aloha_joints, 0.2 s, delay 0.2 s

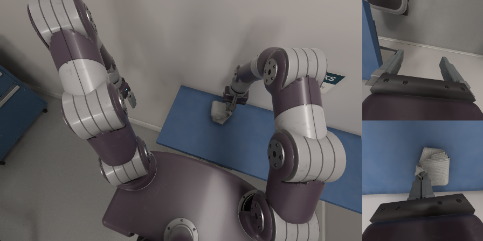R joints -19 40 22 84 0 34 11, 475 -49 869, -1 0 -100, -13 99 0, 6. L joints 40 23 25 108 0 24 -40, 324 412 905, 0 0 -100, 0 100 0, 94. Torso joints 711. Base. Camera 2 23 1567, 43 15 -89, 33 -94 0
[0.703, 0.394, 0.442, 1.884, 0.002, 0.423, -0.704, 1.00, -0.324, 0.704, 0.384, 1.464, 0.004, 0.598, 0.185, 0.07, 0.711, 0.000, 0.000, 0.000]

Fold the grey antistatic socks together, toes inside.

[0.703, 0.393, 0.442, 1.885, 0.001, 0.422, -0.704, 1.00, -0.311, 0.727, 0.399, 1.458, 0.006, 0.560, 0.180, 0.06, 0.712, 0.000, 0.000, 0.000]
